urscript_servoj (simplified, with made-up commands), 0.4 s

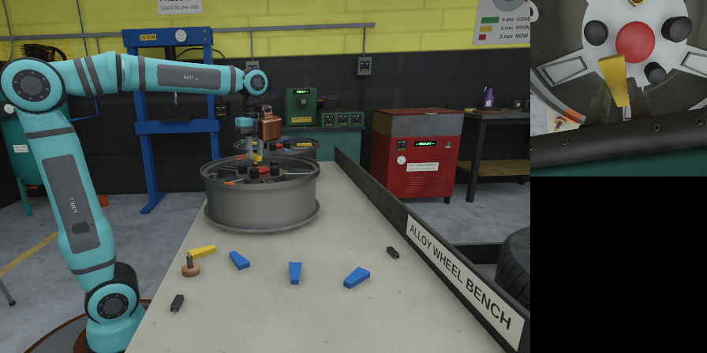R joints 34 -11 107 0 84 87, 460 -268 219, 0 -1 -100, 86 -51 0, 24. Base. Camera -382 -809 435, 82 49 -28, 51 -86 -3
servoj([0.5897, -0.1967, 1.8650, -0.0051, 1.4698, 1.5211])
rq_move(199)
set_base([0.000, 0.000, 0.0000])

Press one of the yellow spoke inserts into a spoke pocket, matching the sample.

servoj([0.3623, -0.2063, 1.9054, 0.0022, 1.4417, 1.3696])
rq_move(255)
